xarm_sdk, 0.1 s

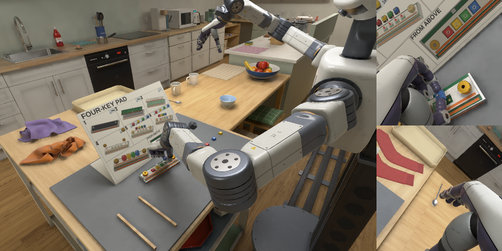R 615 -108 402, 0 0 -100, 100 0 0, 96, tips 15 -12 123, 21 106 124, 4 106 125, -13 107 122, -28 104 102. L 571 331 46, 0 0 -100, -98 22 0, 3, tips 18 -33 106, 19 -58 108, 7 -44 67, -10 -41 60, -21 -40 54. Base. Camera 99 828 633, 49 -70 -53, -83 -56 -3
right.set_servo_cartesian([615.5, -108.0, 401.6, 180.0, 0.0, 90.0])
right.set_gripper_position(850)
right.move_thumb(15.0, -12.0, 123.1)
right.move_index(21.1, 105.6, 124.2)
right.move_middle(3.9, 106.3, 125.3)
right.move_ring(-12.5, 106.7, 121.6)
right.move_little(-28.2, 104.4, 102.2)
left.set_servo_cartesian([570.9, 331.0, 45.5, 179.8, 0.0, -102.7])
left.set_gripper_position(23)
left.move_thumb(18.0, -33.1, 106.5)
left.move_index(18.8, -57.9, 108.2)
left.move_middle(6.6, -43.5, 66.7)
left.move_ring(-9.5, -41.1, 59.7)
left.move_little(-21.1, -40.4, 54.0)
base.move(0.0, 0.0, 0.0)

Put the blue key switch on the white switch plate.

right.set_servo_cartesian([615.5, -107.9, 401.6, 180.0, 0.0, 90.0])
left.set_servo_cartesian([570.3, 330.6, 43.0, 179.8, 0.0, -102.6])
left.set_gripper_position(5)
left.move_thumb(18.4, -35.4, 104.6)
left.move_index(19.5, -53.6, 105.9)
left.move_middle(6.5, -43.5, 66.6)
left.move_ring(-9.6, -41.3, 59.5)
left.move_little(-20.8, -40.4, 53.9)
